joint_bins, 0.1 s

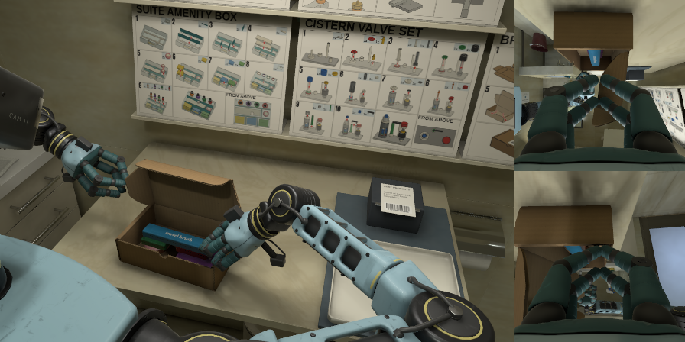R joints 79 58 -84 113 -66 54 44, 434 -63 92, -1 71 -71, -100 -1 1, 0, tips 18 -4 129, 19 8 130, -19 7 130, -19 -4 130. L joints 101 66 -109 92 -25 63 5, 494 183 145, 2 -87 -50, 100 1 1, 1, tips 18 9 130, 19 -9 129, -19 -9 129, -19 8 129. Torso joints 657. Base. Camera -126 -350 690, 79 28 -55, 35 -94 2

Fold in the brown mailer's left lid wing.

128 128 128 128 128 128 128 0 128 132 124 128 123 121 128 123 121 128 133 121 127 124 129 130 127 123 131 0 128 126 127 128 131 127 128 131 127 128 125 127 128 128 128 128
